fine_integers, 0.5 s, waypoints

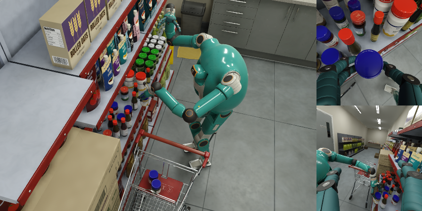R 300 -242 1330, 31 95 -7, 94 -29 20, 126, tips 0 -75 146, 12 74 147, -12 74 147. L 511 -49 903, 21 -50 -84, -92 -40 1, 52, tips 0 35 145, 12 -35 147, -12 -33 147. Base. Camera 832 1385 2412, -19 -65 -74, -97 25 3
29994,-24183,132952,-14168,-12634,-15332,12610,0,-7488,14559,1152,7362,14674,-1151,7362,14674,51124,-4903,90255,22966,-14957,6773,5153,0,3489,14536,1152,-3494,14660,-1152,-3256,14669,0,0,0

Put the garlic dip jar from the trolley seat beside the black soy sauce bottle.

29961,-24197,132971,-14160,-12630,-15334,12610,0,-7487,14559,1151,7360,14675,-1152,7360,14675,49657,-14006,86141,22304,-15758,6630,3692,0,1672,14135,1151,-2002,14353,-1151,-1953,14433,-9,6,0
